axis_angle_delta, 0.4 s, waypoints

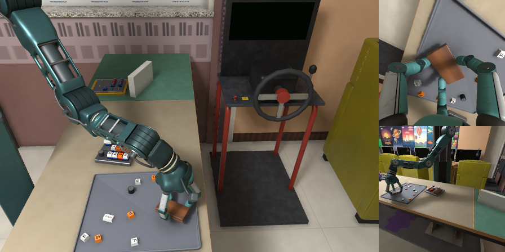R 233 -514 842, 0 0 -100, -82 58 0, 56, tips 0 -35 151, 36 21 152, -29 16 151. Base. Camera -61 -949 1495, 50 64 -58, 79 -62 1

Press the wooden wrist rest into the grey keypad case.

position: 0.9 8.8 3.2; rotation: 0.44 0.36 -0.82 0.3; gripper: 4.1; thumb: 0.0 0.3 -0.1; index: -1.0 -0.6 -0.2; middle: 0.5 -0.3 -0.2
base: 0.1 0.0 0.0
